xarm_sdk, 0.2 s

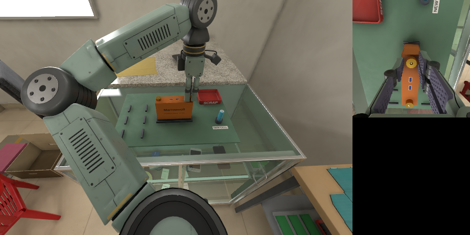R 633 -72 139, 0 0 -100, -100 -4 0, 27. Base. Head -3 47. Camera 236 -4 433, 69 -3 -73, -5 -100 0
arm.set_servo_cartesian([632.9, -72.3, 139.4, 180.0, 0.0, -87.6])
arm.set_gripper_position(191)
base.move(0.0, 0.0, 0.0)
head.move(-2.6, 46.6)

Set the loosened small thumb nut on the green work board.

arm.set_servo_cartesian([632.7, -72.0, 139.5, 180.0, 0.0, -113.9])
head.move(-2.6, 46.5)
